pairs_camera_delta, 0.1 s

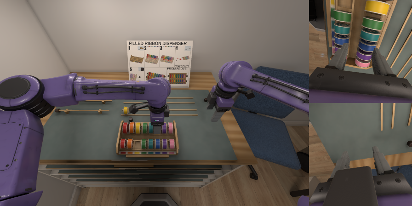R 259 44 559, 0 67 74, 0 -74 67, 57. L 11 97 552, 1 66 75, 0 -75 66, 57. Base. Camera 593, 0 -66 -75

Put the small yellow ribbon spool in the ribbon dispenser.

R: position x=+0 y=+0 z=+0 | L: position x=-62 y=-39 z=+35 rotation rx=+0.0 ry=-0.3 rz=+0.2 | base forward=+0 left=+0 turn_left=+0.0
